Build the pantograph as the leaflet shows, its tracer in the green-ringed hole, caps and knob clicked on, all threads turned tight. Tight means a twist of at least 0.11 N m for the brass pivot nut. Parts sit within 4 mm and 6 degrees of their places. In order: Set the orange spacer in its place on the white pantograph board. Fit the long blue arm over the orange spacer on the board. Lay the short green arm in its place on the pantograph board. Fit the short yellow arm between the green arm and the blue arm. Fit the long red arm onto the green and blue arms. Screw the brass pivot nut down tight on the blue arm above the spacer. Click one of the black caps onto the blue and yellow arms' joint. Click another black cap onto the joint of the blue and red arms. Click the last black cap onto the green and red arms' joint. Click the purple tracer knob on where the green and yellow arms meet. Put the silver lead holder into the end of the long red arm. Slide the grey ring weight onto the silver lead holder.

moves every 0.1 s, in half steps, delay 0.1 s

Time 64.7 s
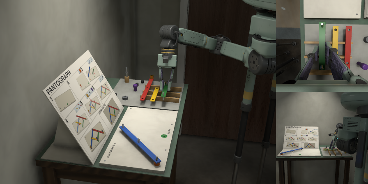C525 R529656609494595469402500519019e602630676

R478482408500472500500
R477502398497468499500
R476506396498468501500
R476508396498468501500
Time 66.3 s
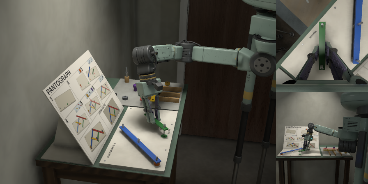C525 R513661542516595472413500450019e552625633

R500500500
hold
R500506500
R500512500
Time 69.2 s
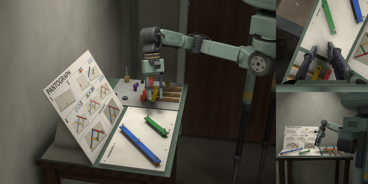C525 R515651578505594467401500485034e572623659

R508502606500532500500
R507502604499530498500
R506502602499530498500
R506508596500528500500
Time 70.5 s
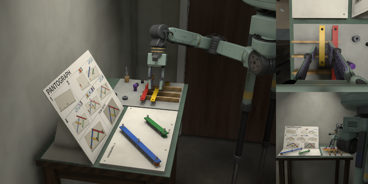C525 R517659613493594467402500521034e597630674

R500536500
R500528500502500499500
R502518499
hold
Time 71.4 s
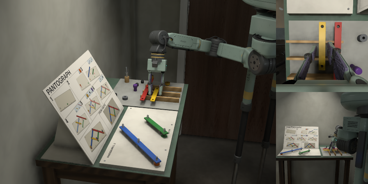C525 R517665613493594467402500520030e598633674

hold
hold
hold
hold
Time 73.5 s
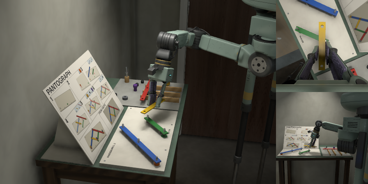C525 R514652554480595474421500562019e565614652

R493496385499526503500e439474405
R493498390498526501500e444484401
R493508396500524500500e453484402
R495522408500520500500e463492413
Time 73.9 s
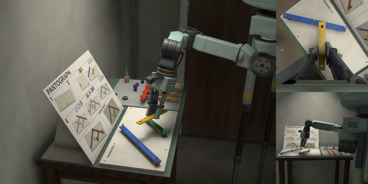C525 R513652528475594479436500577019e550607627

R497536441499514503500
R498542473
R499530496
hold
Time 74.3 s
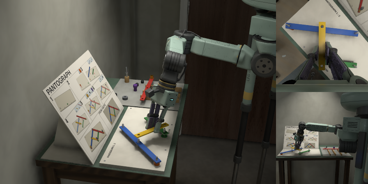C525 R512658519472594480441500581019e547608620

hold
hold
R499504503
R498510501
R500512500
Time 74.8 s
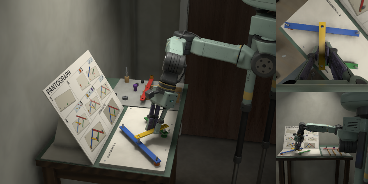C525 R512659520472594480441500581019e547609620

R500510500
R500510500
R500510500
R500512500
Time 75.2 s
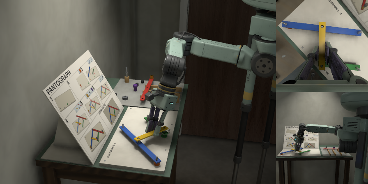C525 R512661520473594480441500581019e547610620

R500512500
R500510500
R500506500
hold
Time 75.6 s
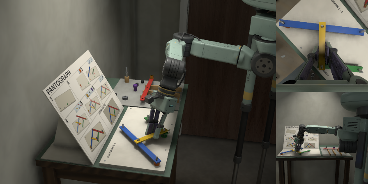C525 R512664520472594480441500581019e547612620

hold
hold
R500500500499500498511
hold
hold
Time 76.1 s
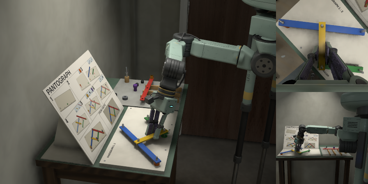C525 R512664520473594480441500580019e547612620

hold
hold
hold
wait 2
R501476502500500500504
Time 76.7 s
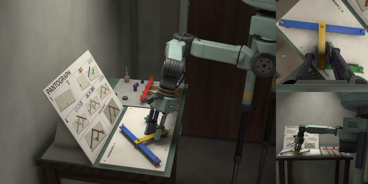C525 R512664520473594480441501581030e547612620

R500452506
R498436529501494502500
R496440557500488500500
R494460586500482500500
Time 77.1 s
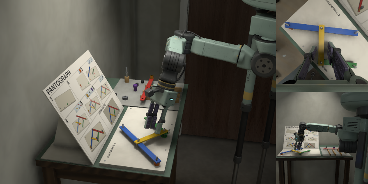C525 R512654524473594479439500579034e550607626

R493484596500478500500
R492496603500476500500
R492496605500476500500
R492496605500476500500
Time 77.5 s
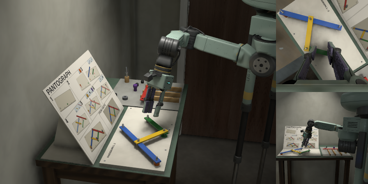C525 R511651541476594475428500570034e557609640

R495496607500476500500
R494496605499478498500
R492496605500478500500
R491496606500476500500e550530548
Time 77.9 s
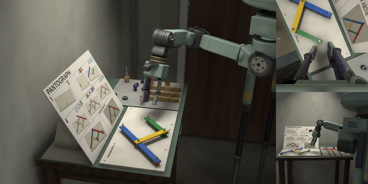C525 R509650563480594471418500557034e568615655

R492496605502476499500
R493496607502476499500
R494498605500476500500
R492496605500476500500
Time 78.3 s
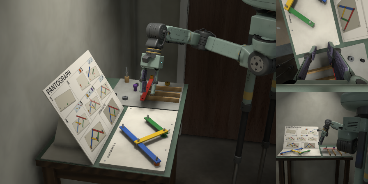C525 R508649586486594469409500542034e579620664

R494498603500478500500
R494504598500478500500
R493512590500480500500
R495524560502486499500
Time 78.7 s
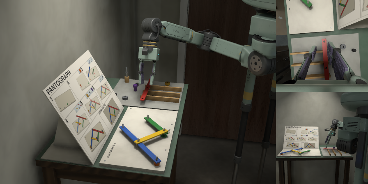C525 R507649607491594466404500527034e586623669

R499534526
R500526506
hold
hold
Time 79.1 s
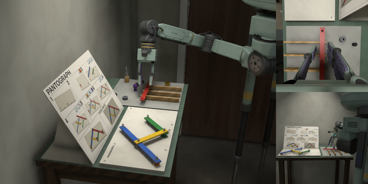C525 R506654615494594466402501521034e588626670

R500514500
R500530500
R500540500
R500540500
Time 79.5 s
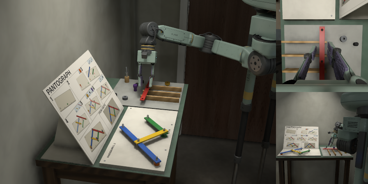C525 R506657615493594466402501521034e589627670

R500536500501500502500
R500528500
R500516500
R500506500
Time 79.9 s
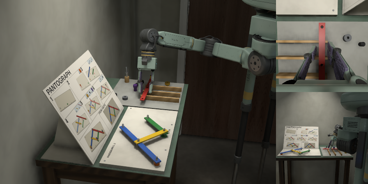C525 R506664615493594466402500521034e590631671

hold
hold
R500498500500500500466
hold
hold
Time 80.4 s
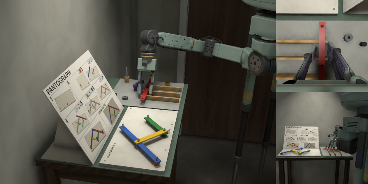C525 R506665615493594466402500521032e590632671

hold
hold
hold
hold
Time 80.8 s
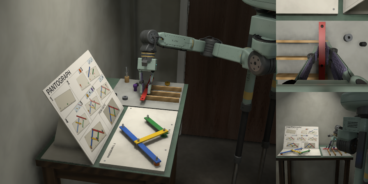C525 R506665615493594466402500521019e590632671

hold
hold
hold
R500478500
R500454496500502500500
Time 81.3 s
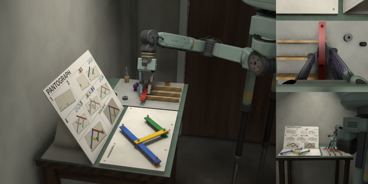C525 R506665615493594466402500521019e590632671

R496438474500508500500
R492440445500516500500
R488460417500524500500
R489482402500530500500
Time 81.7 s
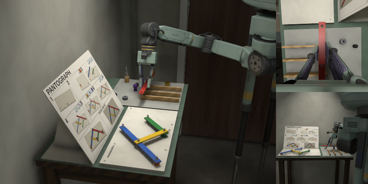C525 R505654610491594467404500527019e587625670

R488492393500532500500
R487492396500532500500
R487494396500532500500
R489494395500532500500
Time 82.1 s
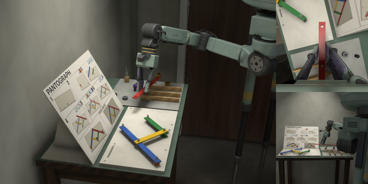C525 R503651589484594470412500547019e578620664

R488494393500532500500
R488492393500532500500e441478441
R488494393500532500500
R487498398500532500500
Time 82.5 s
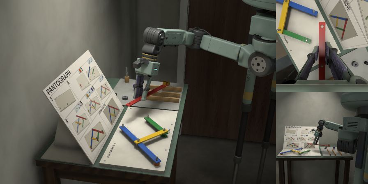C525 R500650567477594474425500566019e566615653

R489516412498528501500
R491534431498522501500
R495544459498512501500
R499542485500504500500
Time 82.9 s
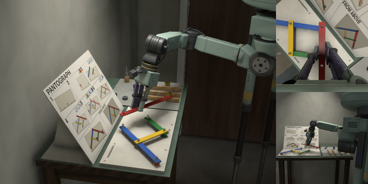C525 R498653548473594479439500580019e556612640

R499526498
hold
hold
hold
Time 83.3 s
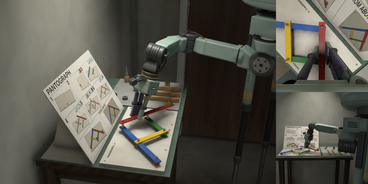C525 R497659546472594479441500581019e555614638

R501504502
R500510500
R500512500
R500512500
R500510500
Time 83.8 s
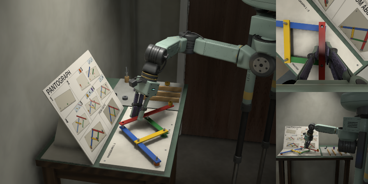C525 R497660546472594479441500581019e555615638

R500510500
R500510500
R500510500
R500508500
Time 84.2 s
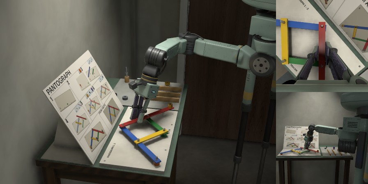C525 R497662546472594479441500581019e555616639

R500506500
hold
hold
R501502502500500500511
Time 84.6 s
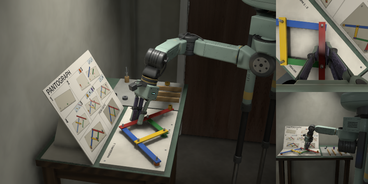C525 R497664546472594479441500581019e555617639

hold
hold
hold
hold
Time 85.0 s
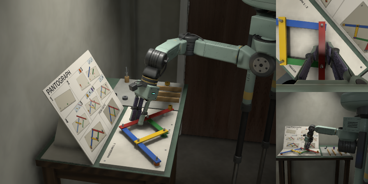C525 R497664546472594479441500581030e555617639

hold
Re500482500
Re504452499
R500498500e510424498
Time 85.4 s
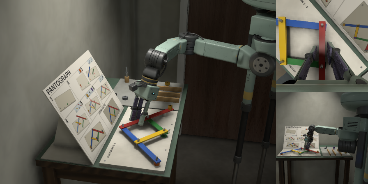C525 R498664546472594479441500581030e555616639

Re512416493
Re513420489
Re514422486
Re514426480
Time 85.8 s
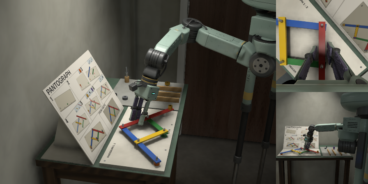C525 R498664546472594479441500581030e558600638

Re515428477
Re515432473
Re512448476
hold
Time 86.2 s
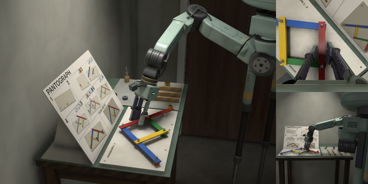C525 R498664546472594479441500581030e561585633

hold
R498500501
hold
hold
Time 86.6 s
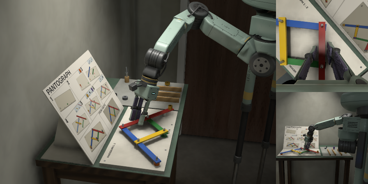C525 R497664546472594479441500581030e562582632

Re498512505
Re489540517
Re485564527
Re482576526
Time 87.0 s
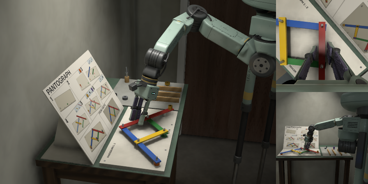C525 R497664546472594479441500580030e561585633

Re482582522
Re485580516
R500502500e485586510
Re487584505
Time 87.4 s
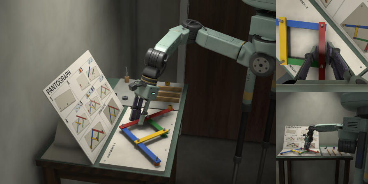C525 R497664546472594479441500581030e557606639

Re490580502
R502500499e489584493
hold
R500498500500500500510e494570485
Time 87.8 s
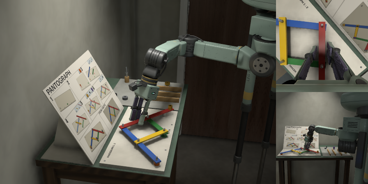C525 R498664546472594479441501581030e555619639

R501474502e493534486
R502452506502498499500
R510436533504488499500
R523442562502476495500
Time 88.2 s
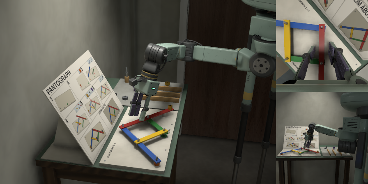C525 R498656548473594479438500579040e555623638

R530468587504468492500
R537492597505462492500
R538506601508460493500
R538508601508460493500
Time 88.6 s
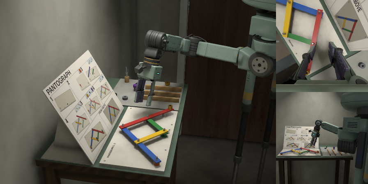C525 R504652565482596477423500564040e562622648

R538508601508462493500
R536506602508462493500e548520544
R537506604511460494500e546530538
R537506604511460494500
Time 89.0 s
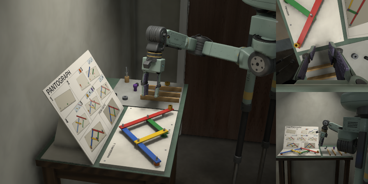C525 R512653586492597479409501540040e572626659

R538508601511462496500
R537506604509462496500
R536506602509462496500
R536506602511462496500
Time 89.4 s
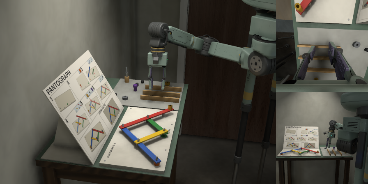C525 R519654607499599485401501514040e584629667

R537506604512460498500
R536506602511460500500
R536506602511462500500
R536508602511462500500
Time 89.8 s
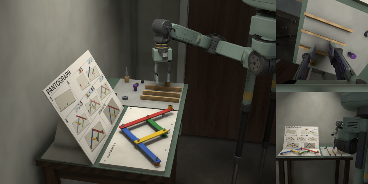C525 R527655628503600493401502486040e596629674

R533512599511462502500
R529518589510466503500
R521528561507476502500e540518509
R511536530e522540500
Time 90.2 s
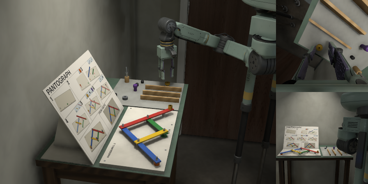C525 R534658648502600500407502462040e609630678

R503526507502496499500e503530497
R500512500e499512498
Re500502500
hold
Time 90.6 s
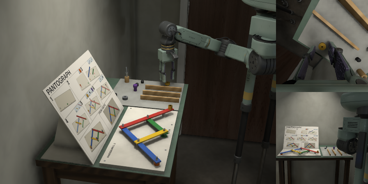C525 R534663650502600501409503459040e611635678

R500502500
R500512500
R500524500e500526496
R500528500e500530494
R498524501e500522496
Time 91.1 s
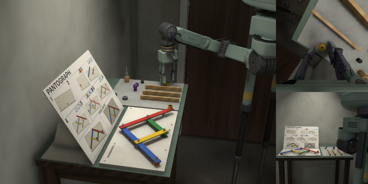C525 R534665650502600501409503459040e612638678

hold
R500504500
hold
hold
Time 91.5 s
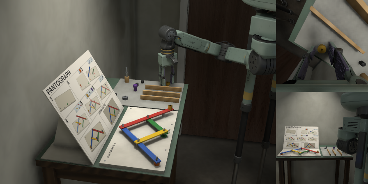C525 R534668650502600501409503459040e612641677

R500500500500500500460
hold
hold
hold
hold
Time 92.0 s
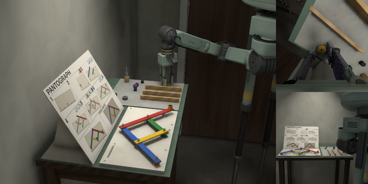C525 R534668650502600501409503459025e612641677

hold
hold
hold
hold
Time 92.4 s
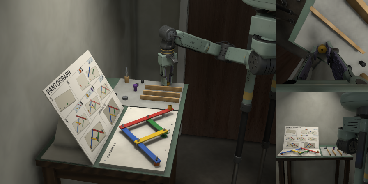C525 R534668650502600501409503459024e612641677

hold
R500474500e500478504
R500448496500498500500e495448508
R498424477500492500500e491410510
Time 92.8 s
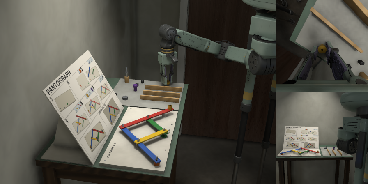C525 R534665650502600501409503459024e612639678

R493422453500484500500e488386507
R488442423500476500500e478380498
R488470400498468501500e472392487
R486488388498464501500e464396477
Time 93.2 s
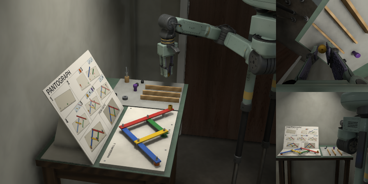C525 R533652638502600502415503448024e609618679

R485496386498462501500e453420471
R486498388498464501500e439458469
R485498386498462501500
R484498389498464501500
